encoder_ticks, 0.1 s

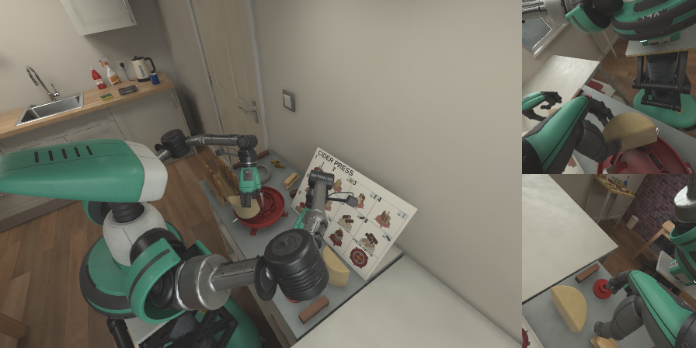R joints 138 50 -137 95 -58 106 27, 426 -334 150, 8 -10 -99, -99 -13 -7, 62, tips 15 9 124, 24 86 125, 6 85 125, -10 40 66, -21 39 59. L joints 103 20 -84 89 123 -87 -62, 404 -35 183, 2 14 -99, 68 72 12, 33, tips 16 -21 124, 24 -73 126, 6 -67 125, -10 -43 56, -22 -41 51. Torso joints 220. Base. Camera 59 -579 831, 48 60 -64, 72 -69 -11
3617,2613,487,3130,1393,3259,2353,62,15,9,124,24,86,125,6,85,125,-10,40,66,-21,39,59,3225,2281,1089,3058,3450,1054,1348,33,16,-21,124,24,-73,126,6,-67,125,-10,-43,56,-22,-41,51,220,0,0,2048

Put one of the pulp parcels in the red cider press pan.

3555,2634,519,3019,1433,3257,2475,62,15,9,124,24,85,125,6,85,125,-10,40,67,-21,39,59,3231,2228,1094,2984,3455,923,1159,19,20,-51,115,22,-55,122,5,-55,120,-11,-42,56,-21,-41,51,220,0,0,2048
